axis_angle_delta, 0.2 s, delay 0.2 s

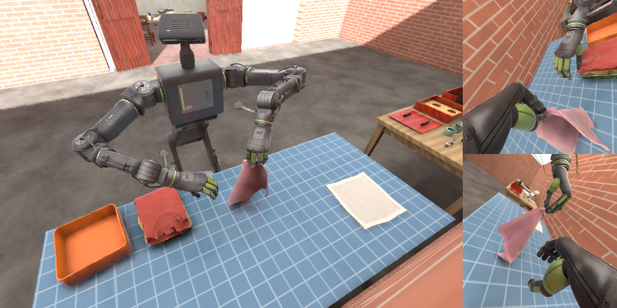R 517 -132 969, 12 32 -94, 33 88 34, 50, tips 15 14 124, 21 79 126, 4 79 125, -12 80 121, -28 82 110. L 529 52 1061, 4 -4 -100, -70 71 -6, 1, tips 13 -37 125, 20 -52 126, 3 -54 127, -13 -47 122, -27 -49 109. Base. Camera 990 -262 1607, -66 33 -68, 44 90 0

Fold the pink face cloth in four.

right position: 0.1 2.5 -0.9; rotation: 0.91 -0.30 0.27 3.5; gripper: 5.0; thumb: 0.0 0.0 0.0; index: 0.0 0.0 0.0; middle: 0.0 0.0 0.0; ring: 0.0 0.1 0.0; little: 0.0 0.0 0.0
left position: 0.2 4.0 4.0; rotation: -0.19 -0.24 0.95 8.9; gripper: 0.0; thumb: 0.6 -3.4 -1.7; index: -0.1 1.9 -0.9; middle: 0.1 1.1 -0.6; ring: 0.0 0.0 0.0; little: 0.0 0.0 0.0
base: 0.0 0.0 0.0
